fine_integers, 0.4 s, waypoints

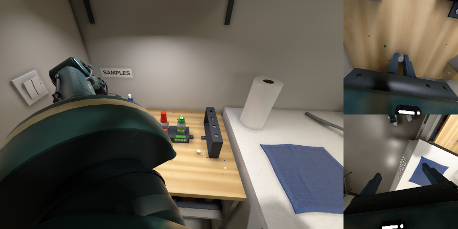R 401 -111 1240, 0 0 -100, 0 100 0, 110. L 86 798 894, 0 0 -100, -63 -77 0, 14. Base. Head 60 38. Camera 73 75 1418, 40 68 -61, 87 -50 0
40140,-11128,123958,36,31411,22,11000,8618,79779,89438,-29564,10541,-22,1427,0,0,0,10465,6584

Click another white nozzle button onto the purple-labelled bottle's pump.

40163,-11121,123935,34,31410,22,11000,9653,77424,96069,-30322,8121,-1,9,-6,-4,0,10459,6584
